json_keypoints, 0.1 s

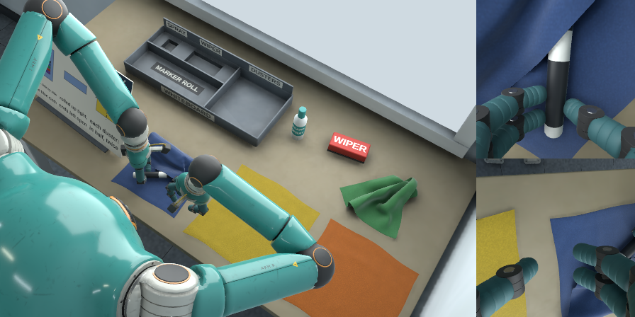R 336 -32 79, -1 31 -95, 0 95 31, 30, tips 0 -24 145, 12 23 147, -12 23 147. L 353 135 20, -1 0 -100, -77 -64 1, 14, tips 0 15 145, 12 -15 146, -12 -16 146. Base. Camera -84 -482 1264, 43 30 -85, 61 -79 3
{"right": {"points": [337.7, -69.3, 193.6, 336.5, -55.8, 71.8, 336.4, -8.5, 87.2], "thumb": [0.0, -24.0, 145.3], "index": [11.5, 22.9, 146.9], "middle": [-11.5, 22.9, 146.5]}, "left": {"points": [354.6, 135.0, 140.0, 340.4, 124.4, 20.1, 366.2, 145.9, 19.9], "thumb": [0.0, 15.3, 145.1], "index": [11.5, -15.2, 145.9], "middle": [-11.5, -15.6, 146.2]}, "base": [0.0, 0.0, 0.000]}

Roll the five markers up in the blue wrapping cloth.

{"right": {"points": [337.9, -69.4, 193.7, 336.7, -56.0, 71.9, 336.6, -8.5, 87.3], "thumb": [0.0, -24.2, 145.3], "index": [11.5, 23.0, 146.9], "middle": [-11.5, 23.0, 146.5]}, "left": {"points": [360.0, 138.4, 140.4, 350.4, 132.8, 20.5, 366.8, 144.3, 20.4], "thumb": [0.0, 10.5, 142.8], "index": [11.5, -11.5, 144.6], "middle": [-11.5, -11.9, 144.7]}, "base": [0.2, -0.1, 0.000]}
